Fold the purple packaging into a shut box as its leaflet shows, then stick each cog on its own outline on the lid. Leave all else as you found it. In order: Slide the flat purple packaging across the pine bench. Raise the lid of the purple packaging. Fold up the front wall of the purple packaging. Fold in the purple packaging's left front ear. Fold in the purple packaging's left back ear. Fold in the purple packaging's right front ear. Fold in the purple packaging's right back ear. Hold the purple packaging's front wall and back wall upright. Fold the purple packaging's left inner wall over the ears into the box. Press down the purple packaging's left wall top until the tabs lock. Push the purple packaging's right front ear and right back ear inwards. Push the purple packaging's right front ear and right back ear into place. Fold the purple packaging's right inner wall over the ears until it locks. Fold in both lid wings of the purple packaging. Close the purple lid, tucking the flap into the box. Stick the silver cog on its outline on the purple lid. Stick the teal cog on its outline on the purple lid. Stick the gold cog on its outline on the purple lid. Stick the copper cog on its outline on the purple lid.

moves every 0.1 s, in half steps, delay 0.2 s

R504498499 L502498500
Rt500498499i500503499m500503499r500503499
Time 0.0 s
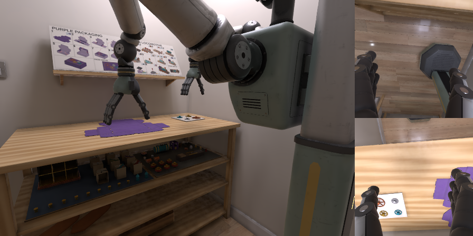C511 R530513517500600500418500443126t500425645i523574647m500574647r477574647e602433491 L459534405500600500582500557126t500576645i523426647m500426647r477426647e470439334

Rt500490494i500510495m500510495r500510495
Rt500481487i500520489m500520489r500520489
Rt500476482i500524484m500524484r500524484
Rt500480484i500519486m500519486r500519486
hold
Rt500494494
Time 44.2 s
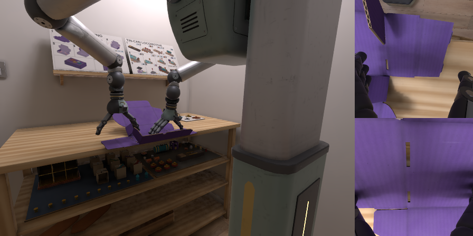C511 R491570483487598511423497436126t500397625i523602628m500602629r477603628e563462492 L438557445500600501417500444126t500589637i523414639m500413639r477414639e411452384

L525536505t500476508i500512505m500512505r500512505
L512536502t500483505i500510505m500509504r500509504
Rt500509507 L504530501t500516495i500495499m500494499r500494499
L502526500t500524492i500489496m500488496r500488496
R508514499 L500526498t500525490
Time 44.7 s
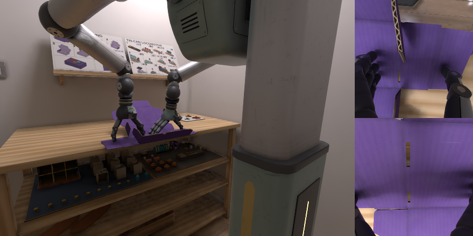C511 R491570483487598511423497436126t500397625i523602628m500602629r477603628e563462492 L445565446500600500417500444112t500559648i523429646m500429646r477429646e415457390

R512492500 L498518498500500498500t500518491i500494497
R518466501500498500500 L497512496t500512493i500496498m500497498r500497498
R527448506498500498500t500505504e528464514 Lt500508495
R544442512495504497500t500496497i500503498e536458515 Lt500504497r500499499
R571444518493506491500t500493494i500505496e559460516 Lt500501499
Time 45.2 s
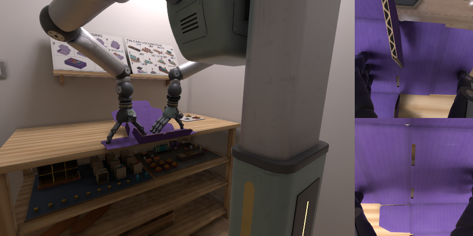C511 R493566484487599511424497436126t500404630i523597632m500602629r477603628e565460493 L445568447501600501417501444126t500589637i523417641m500417641r477417641e415460390

R594448523488510488500e570464512 Lt500499500
R604458522486512486500i500503498e574470508 Lt500494503i500501500m500501500r500501500
R605470511488510488500e575476503 Lt500489506i500503502m500504502r500504502
R590482493493506491500 Lt500483509i500507504m500507504r500507504
R578492477 Lt500477511i500511505m500511505r500511505
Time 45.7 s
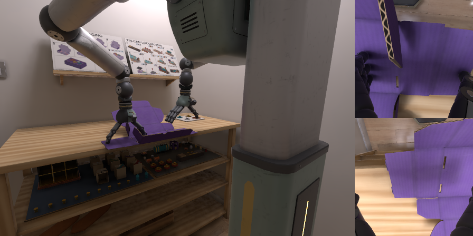C511 R516552489497600502418499442126t500399625i523601629m500602629r477603628e582450496 L445568447501600501417501444126t500589636i523417641m500416640r477416640e415460389

R571498462 Lt500477510m500511505r500511505
R570500452 Lt500482507m500508503r500509503
R569500444 Lt500489505i500504502m500504502r500504502
R568502440e551502487 Lt500495503i500501501m500501501r500501501
R561502443e547502487 Lt500498501i500499500m500499500r500499500
